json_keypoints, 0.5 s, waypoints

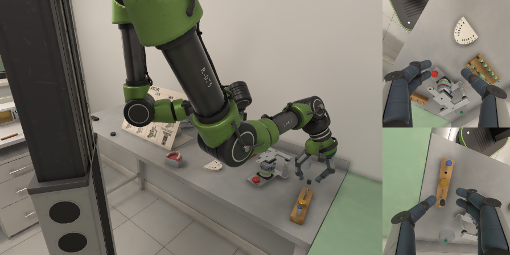R 605 -34 148, -8 5 -100, -84 53 9, 37, tips 0 -27 145, 12 26 147, -12 26 147. L 439 224 162, 0 0 -100, 34 94 0, 56, tips 0 37 146, 12 -36 146, -12 -36 147. Base. Camera 47 -609 639, 23 88 -41, 97 -25 0
{"right": {"points": [614.2, -40.3, 267.6, 628.8, -49.4, 145.5, 581.0, -19.5, 150.7], "thumb": [0.0, -27.4, 145.4], "index": [11.5, 26.4, 146.6], "middle": [-11.5, 26.1, 146.8]}, "left": {"points": [439.1, 223.6, 281.7, 452.2, 259.7, 161.8, 426.4, 188.2, 161.5], "thumb": [0.0, 37.3, 145.5], "index": [11.5, -35.6, 146.4], "middle": [-11.5, -36.1, 146.7]}, "base": [0.0, 0.0, 0.000]}

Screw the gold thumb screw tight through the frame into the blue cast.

{"right": {"points": [610.8, -41.3, 162.1, 625.4, -50.3, 40.0, 577.2, -20.8, 45.3], "thumb": [0.0, -27.6, 145.0], "index": [11.5, 26.3, 146.7], "middle": [-11.5, 26.5, 146.9]}, "left": {"points": [439.1, 223.7, 281.7, 452.3, 259.9, 161.8, 426.4, 188.1, 161.6], "thumb": [0.0, 37.1, 145.5], "index": [11.5, -36.6, 146.2], "middle": [-11.5, -36.6, 146.7]}, "base": [0.0, -0.1, 0.000]}
